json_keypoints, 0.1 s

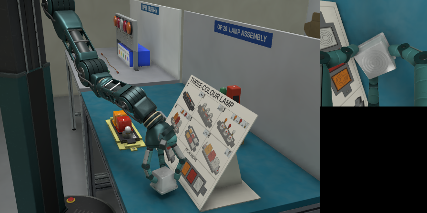R 609 -359 64, 16 -13 -98, -98 12 -18, 58, tips 0 -38 152, 31 18 152, -33 19 152. Base. Camera 839 -1210 608, -26 90 -35, 96 28 1
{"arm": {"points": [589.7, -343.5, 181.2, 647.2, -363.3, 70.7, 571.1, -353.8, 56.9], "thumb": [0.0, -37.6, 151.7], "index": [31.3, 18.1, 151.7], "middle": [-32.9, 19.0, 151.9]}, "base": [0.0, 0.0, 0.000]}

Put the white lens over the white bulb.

{"arm": {"points": [589.6, -343.5, 200.1, 639.7, -362.5, 88.2, 578.6, -354.9, 77.1], "thumb": [0.0, -21.3, 146.7], "index": [12.3, 8.1, 144.7], "middle": [-11.9, 7.0, 143.8]}, "base": [-0.1, 0.0, 0.000]}
